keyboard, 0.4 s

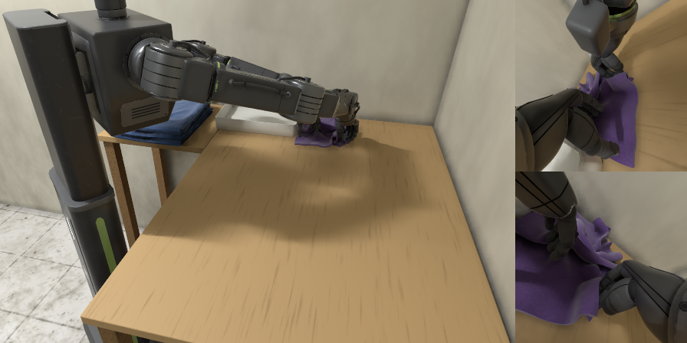R 292 597 1140, 0 100 0, 44 0 90, 1, tips 14 37 102, 17 50 105, 2 50 105, -11 43 102, -23 45 92. L 177 577 1158, 2 100 1, -85 3 -52, 57, tips 12 -5 105, 17 -74 106, 3 -74 105, -11 -75 102, -23 -74 92. Base. Camera 612, 0 54 84, 100 0 0

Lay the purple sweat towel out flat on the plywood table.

R> x1 L> f7
